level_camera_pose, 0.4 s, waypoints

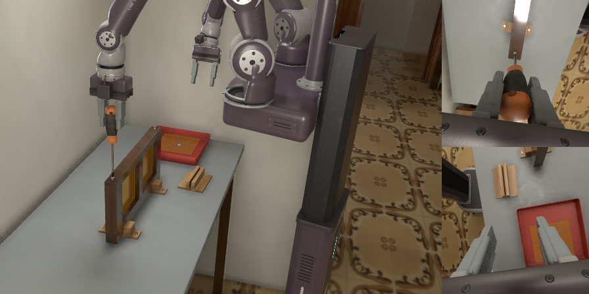R -17 615 1775, -9 91 -41, -98 0 21, 57. L -235 553 1229, 0 100 0, 97 0 -24, 33. Base. Camera 928, 3 44 90, 100 -8 0
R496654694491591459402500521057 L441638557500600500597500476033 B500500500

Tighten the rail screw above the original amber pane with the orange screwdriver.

L441639557499600500592500540000
